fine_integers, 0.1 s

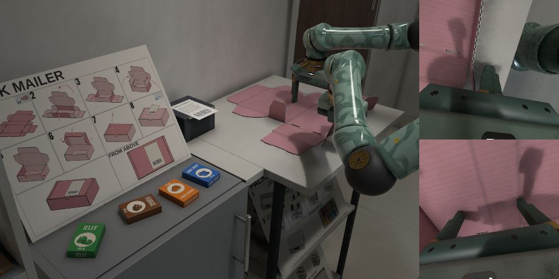R 610 -49 15, 0 0 -100, 100 -2 0, 109. L 433 116 25, 0 -24 -97, -100 2 -1, 0. Base. Camera 72 1045 542, 58 -65 -49, -75 -66 -1
61028,-4943,1486,22430,21968,-10,10909,43288,11586,2546,20761,-21158,2546,0,0,0,0

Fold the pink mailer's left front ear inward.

61075,-4951,748,22416,21905,36,10951,45108,13804,2402,20716,-21113,2534,0,-1,1,-2
